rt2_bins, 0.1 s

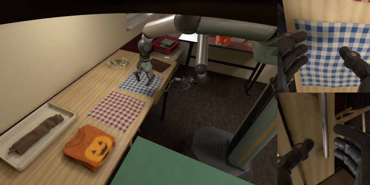R 497 -66 713, 85 0 -53, -53 -1 -85, 31, tips 0 -25 145, 23 24 146, 0 24 146, -23 24 146. L 639 186 876, 1 0 -100, 100 0 1, 51, tips 0 35 145, 23 -34 147, 0 -34 147, -23 -34 147. Base. Camera 326 924 1446, 33 -70 -64, -90 -43 1

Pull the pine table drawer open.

0 131 128 125 128 128 128 198 128 128 128 128 128 128 128 128 128 128 128 128 128 128 128 128 128 128 153 128 128 128 128 128 128 128 128 128 128 128 128 128 128 128
